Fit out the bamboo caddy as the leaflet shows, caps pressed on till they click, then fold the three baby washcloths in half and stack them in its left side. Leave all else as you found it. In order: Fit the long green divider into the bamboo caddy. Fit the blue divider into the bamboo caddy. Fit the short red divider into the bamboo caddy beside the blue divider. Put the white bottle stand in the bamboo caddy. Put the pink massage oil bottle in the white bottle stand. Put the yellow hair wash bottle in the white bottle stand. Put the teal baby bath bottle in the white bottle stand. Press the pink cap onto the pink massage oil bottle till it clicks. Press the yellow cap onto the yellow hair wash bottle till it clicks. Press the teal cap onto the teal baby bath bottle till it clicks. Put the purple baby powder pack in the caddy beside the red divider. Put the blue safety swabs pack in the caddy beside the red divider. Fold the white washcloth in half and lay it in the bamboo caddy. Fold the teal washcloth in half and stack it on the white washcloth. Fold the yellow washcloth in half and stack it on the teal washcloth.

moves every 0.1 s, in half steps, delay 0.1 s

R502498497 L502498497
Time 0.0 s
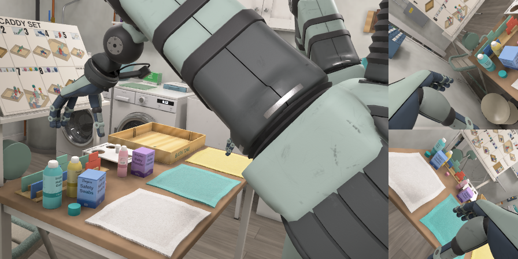C515 R543578482499600499408500538081t513490603i518589604m503590605r489590602e559472449 L446551416500600501593500462080t513510603i518411604m503411605r489410602e484489344

B500498501
B501494503
B502488505
B503482508
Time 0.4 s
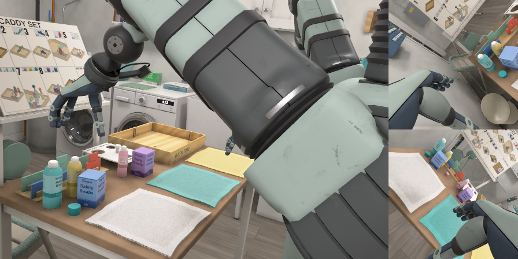C515 R543578483499600499407500538081t513490603i518589604m503590605r489590602e559472450 L446551417500600501593500463080t513510603i518411604m503411605r489410602e485489344

B504476511
B506470514
B507465516
B507460518
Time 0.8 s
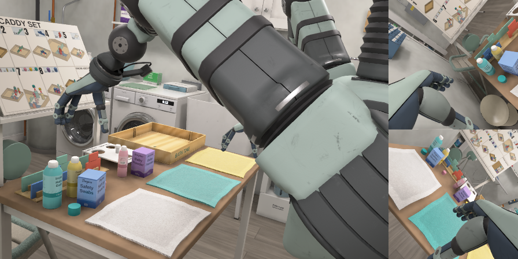C515 R541578494500600499406500534081t513490603i518589604m503590605r489590602e558472460 L446551424500600500594500466080t513510603i518411604m503411605r489410602e487489352

B508456520
B509452522
R501498498 B509449523
B510446524
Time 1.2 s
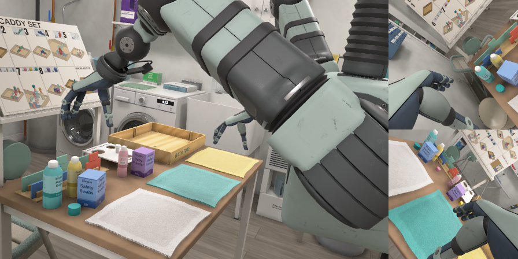C515 R535578512500600499404500528081t513490603i518589604m503590605r489590602e554472478 L445551436500600500596500472080t513510603i518411604m503411605r489410602e490489366

B511444525
B511442527
B511441527
B511440527
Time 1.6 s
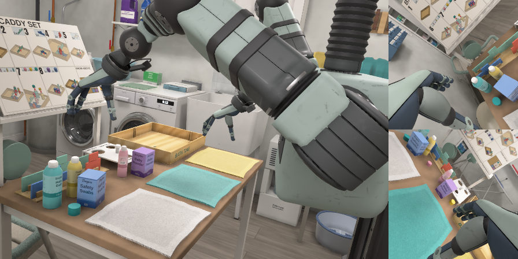C515 R527578533500600499402500521081t513490603i518589604m503590605r489590602e549472500 L443551451500600500598500480080t513510603i518411604m503411605r489410602e493489384

B511440527
B511441527
B511442527
B511444526
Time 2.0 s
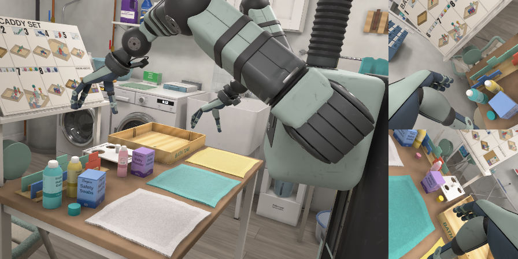C515 R516578555500600499401500513081t513490603i518589604m503590605r489590602e541472524 L439551466500600500599500488080t513510603i518411604m503411605r489410602e495489404

B510447524
B509451522
B509454521
B508458519
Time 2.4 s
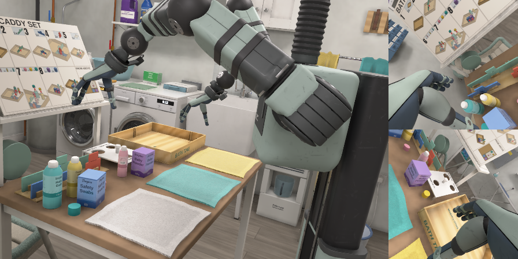C515 R505578574500600499400500505081t513490603i518589604m503590605r489590602e532472545 L435551479500600500600500495080t513510603i518411604m503411605r489410602e496489421

B507462517
B506467515
B505473513
B503479510
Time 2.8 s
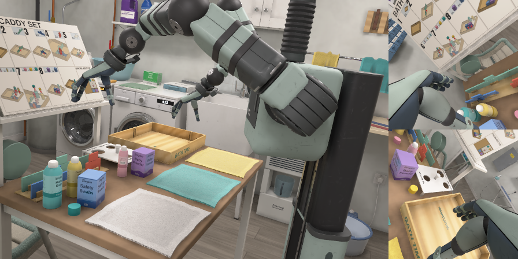C515 R497578586500600499400500500081t513490603i518589604m503590605r489590602e524472559 L432551488500600500600500500080t513510603i518411604m503411605r489410602e495489434

B502484507
B502490504
hold
hold
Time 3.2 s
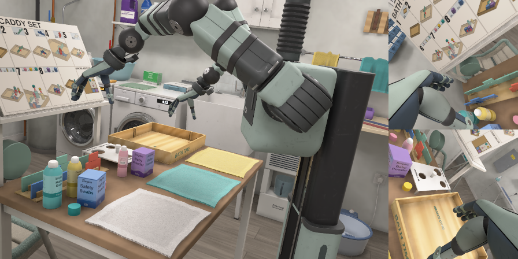C515 R494578591500600499400500498081t513490603i518589604m503590605r489590602e521472565 L430551491500600500600500502080t513510603i518411604m503411605r489410602e494489439

hold
hold
hold
hold
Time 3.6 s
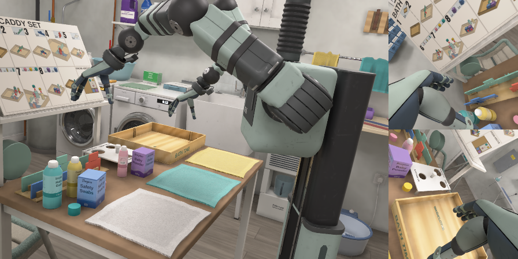C515 R494578590500600499400500498081t513490603i518589604m503590605r489590602e521472566 L430551491500600501600500502080t513510603i518411604m503411605r489410602e494489439

R492498486500502500500m500499500 L508498486500502500500
R481498473t500502501i500498501m500498500r500498500 L514498469500506500500
R472496458502504501500t500504501m500499500 L517498452500508500500
R463496448502506501500t500511503i500494502m500497501r500497500 L519498444500510500500
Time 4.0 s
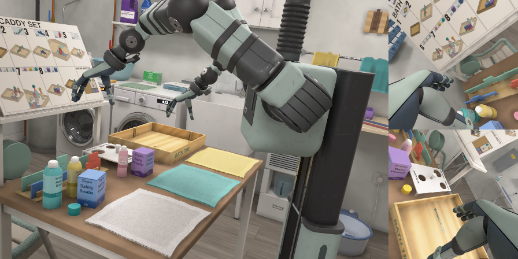C515 R491578587500600499400500500081t513490604i518588605m503588605r489589602e520471564 L432551487500600500600500499080t513510603i518411604m503411605r489410602e494488435

R457498442500508500500t500502501i500498501m500498500 L524498440500512500500
R454498440500508500500t500506501i500496501m500498500r500497500 L529500436500512500500
R452498439500508500500t500498499i500502499m500500499r500499500 L530500434500512500500
R451498438500508500500t500500499i500499500m500497500r500497500 L528498433501514498500
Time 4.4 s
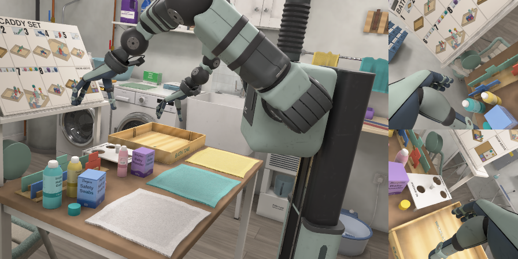C515 R481578575500600499400500506075t512497605i518582606m503586605r490586602e513470553 L437551474500600500600500491080t513510603i518411604m503411605r489410602e494484419

R452498436502510501500t500503501i500502500m500498500 L527498430501514498500e512504417
R452498436502510501500t500515503i500496501m500495501r500497500 L527498430500512500500e517508417
R452498436499508502500t500498500i500504499m500498500 L528500433500512500500
R452498436499508502500t500497499i500501499m500496500r500497500 L529498436500514500500
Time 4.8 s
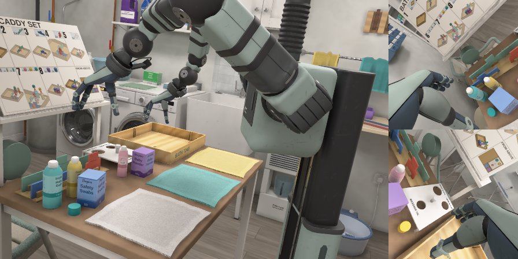C515 R470578561500600500401500512065t513504607i518580607m503583606r490583602e506470535 L442551459500600500598500481080t513510603i518411604m503411605r489410602e498484401

R451500438500508500500t500494498 L529498436500514500500
R451502438500508500500i500499499m500496500r500497500e492518416 L528498437500512500500
R450504440500508500500t500501499i500497499e502510441 L527500439498512499500
R450504443502510501500t500502500i500497500m500497500r500497500e506504462 L526500444499514497500
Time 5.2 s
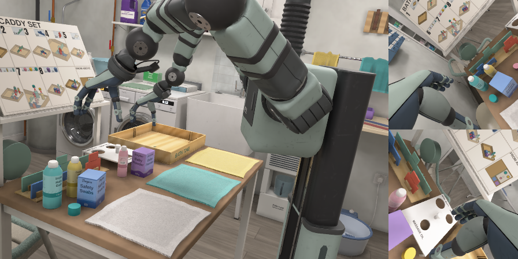C515 R459579548501600500402501518069t513498605i518581606m503579605r490580602e503473516 L448551445499600500596501471080t513510603i518411604m503411605r489410602e505486384

R450506443501510503500t500503500i500496500r500497500e504504474 L527498446501514498500
R449506442499508502500t500505501r500496500e498506485 L527498446500514500500
R448510443500508500500t501518500i500490500m500495499e491510495 L529500447500512500500
R447512445500508500500t500500499i500499500m500497500r500498500e486514501 L529498447500512500500
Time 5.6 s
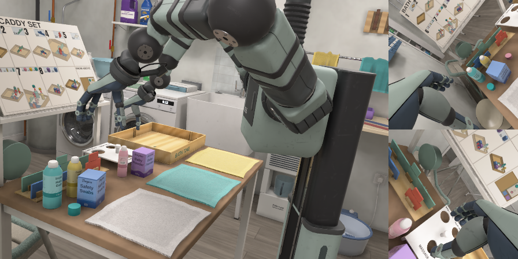C515 R447581535500600500403500525061t513503605i518577605m503576605r490576602e504474509 L454551433500600500592500461080t513510603i518411604m503411605r489410602e514491371

R448514446499508502500t500498499i500497500m500497500r500497500e480520507 L528498449498512499500
R447514448499506502500t499497499i500498500m500497500r500496500e475524511 L529498452498512499500
R446516450500506500500t500507500i500496500m500498500e470530512 L528498456500512500500
R448520451500508500500t501519498i500491499m500495499r500496500e467536508 L527498458500512500500
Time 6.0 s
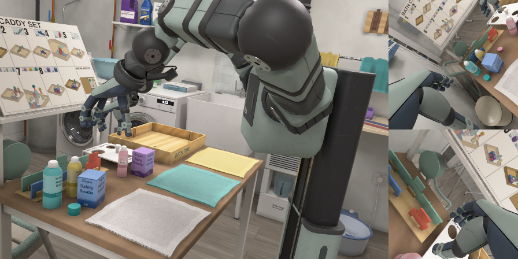C515 R435584523500600500405500530053t513506605i517572606m504572605r490572602e500477511 L459551422500600500588500453080t513510603i518411604m503411605r489410602e524497360

R448520451499508502500t500501500i500499500m500498500r500498500e466544498 L526498460500512500500
R446520450499506502500t500499500i500498500m500496500r500496500e465548496 L528498461500512500500
R447520448500506500500e469554486 L528500461498512499500
R450522452500508500500t500501500i500498500m500499500r500499500e472558476 L527498462498512499500
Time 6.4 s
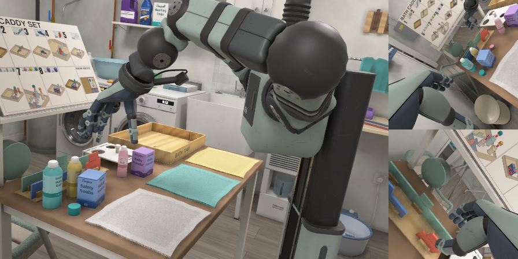C515 R423589511500600500406500535043t513512604i517568605m504568605r490568602e493486511 L465551412499600500584501445080t513510603i518411604m503411605r489410602e533504354

R453520454502506501500i500497500m500497500r500497500e473560482 L525498466500510500500
R456516460501506503500t500506500i500496500m500498500r500497500e479556485 L523498469500508500500
R467514469499504502500t500501500i500499500m500499500r500499500e483550485 L520498477498508499500
R477510477t500501500i500498500r500498500e487540490 L514498485500506500500
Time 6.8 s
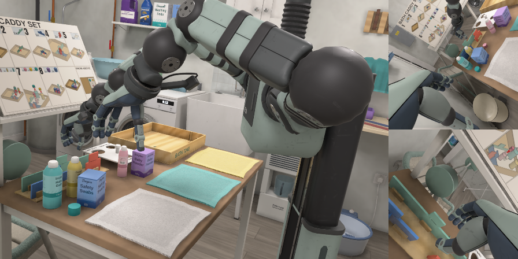C515 R412593501500600500408500540037t513515605i517564605m504565605r490565602e488498507 L470551404500600500579500439080t513510603i518411604m503411605r489410602e540510350

R488504488500502500500i500499500m500498500r500499500e493526496 L509498493
hold
hold
hold
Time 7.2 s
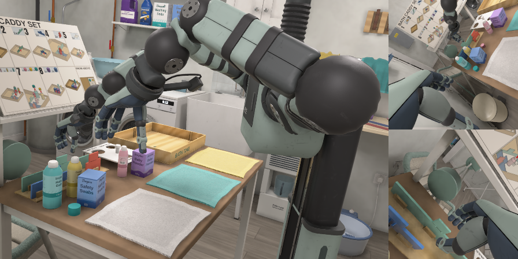C515 R410594499500600500409500541035t513515604i517563605m504564605r490564602e487503506 L471551403500600500578501437080t513510603i518411604m503411605r489410602e542512349

hold
hold
R502498504 L503498502
hold
R504498505
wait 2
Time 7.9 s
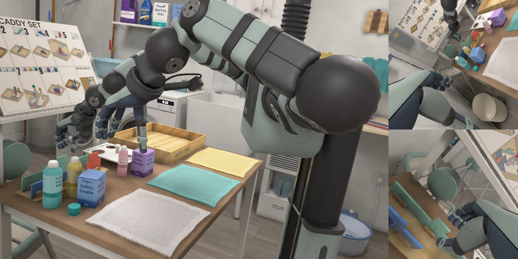C515 R410594499500600500409500541035t513515604i517563605m504563605r490564602e487502506 L471551403500600500578501437080t513510603i518411604m503411605r489410602e542512349

hold
R495502504r500499500
R490506508t500501500i500499500m500499500r500498500
R484512511t500504499i500497499
R481518512t500501500i500498500
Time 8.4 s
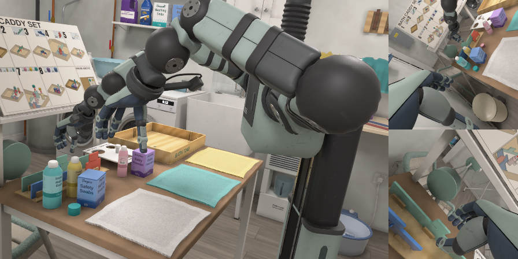C515 R409595500500600500409500541035t513515605i517563605m504563605r490564602e486504506 L471551403500600500578501437080t513510603i518411604m503411605r489410602e542512349

R484524511499498502500t500502500r500498500
R488530509t500510498i500495499m500497499r500497500
R493530508t500502500i500498500m500498500
R498528503t500504499i500497499m500499500r500498500
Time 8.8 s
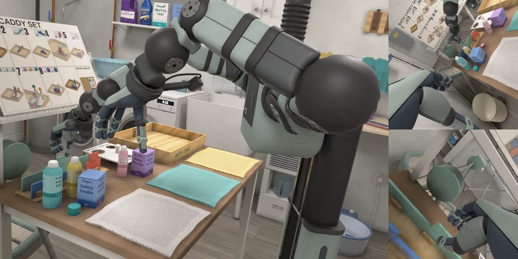C515 R405600502500600500408500540029t513520604i517560605m504562605r490561602e484511507 L471551403500600500578500437080t513510603i518411604m503411605r489410602e542512349

R501524503t501510498i500493499m500497500
R503518502t500498501i500500501m500498501
R502508501t500502500i500499500m500499500
Rt499493502i500504501
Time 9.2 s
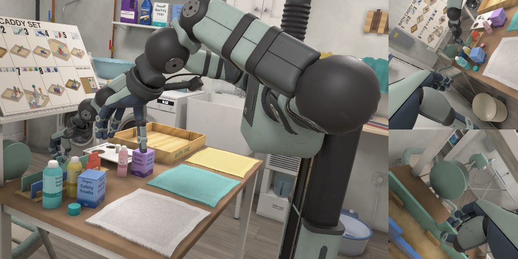C515 R404606502500600500408500540017t513527603i517555604m504559605r490559602e483516507 L471551403500600500578501437080t513510603i518411604m503411605r489410602e542512349

hold
hold
Rt500503500i500497500m500497501r500497500
Rt500506500i500495500m500496501r500495500
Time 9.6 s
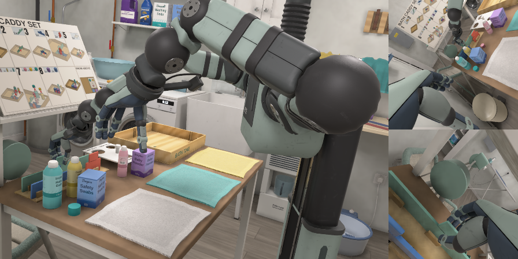C515 R404606502500600500408500540025t512521605i517558605m504559605r490559602e483516507 L471551403500600500578501437080t513510603i518411604m503411605r489410602e542512349

Rt500506500i500495500m500496500r500495500
Rt500505500i500495500m500494500r500495500
Rt500505500i500494500m500495500r500495500
Rt500505500i500494500m500495500r500495500
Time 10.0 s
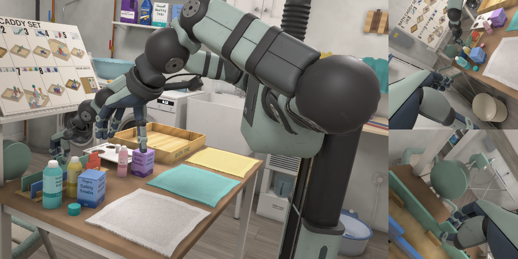C515 R404606502500600500408500540014t513527605i517553605m504554605r490554602e483516507 L471551403500600500578501437080t513510603i518411604m503411605r489410602e542512349

Rt500505500i500494500m500494500r500495500
Rt500505500i500494500m500495500r500495500
Rt500506500i500494500m500495500r500495500
Rt500501499i500499499m500494499r500495500
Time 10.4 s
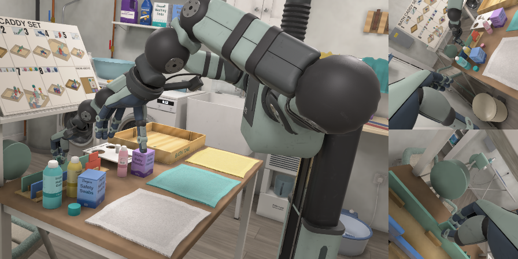C515 R404606502500600500408500540003t513531605i517547606m504547606r490548602e483516507 L471551403500600500578501437080t513510603i518411604m503411605r489410602e542512349

Rt502516494i499490496m500496498r500493500
Rt504531484i499484492m500494496r500496498
Rt506541474i499480488m500492494r501494497
Rt506540475i499480488r501493497
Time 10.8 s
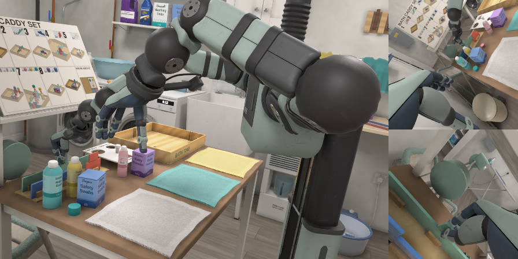C515 R404606502500600500408500540000t513531605i517543606m504544605r489543603e483516507 L471551403500600500578501437080t513510603i518411604m503411605r489410602e542512349

Ri499477488m501490495r501494497
Rt506538476r501493497
Rr501492496
hold
hold
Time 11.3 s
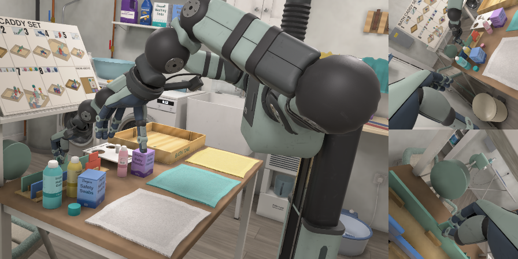C515 R404606502500600500408500540000t513533605i518544606m503544605r489544603e483516507 L471551403500600500578500437080t513510603i518411604m503411605r489410602e542512349

R503492502
R503486502498502499500
R503480502
R505474503500502500500
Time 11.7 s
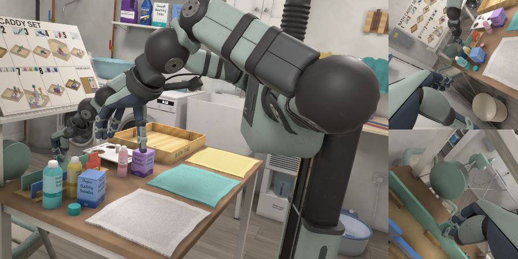C515 R404604502500600500409500540000t513533605i518544606m503544605r488544603e483515507 L471551403500600500578500437080t513510603i518411604m503411605r489410602e542512349

R511462504
R518456506500502500500
R525452508t504538476i497476486m501492495
R535450511
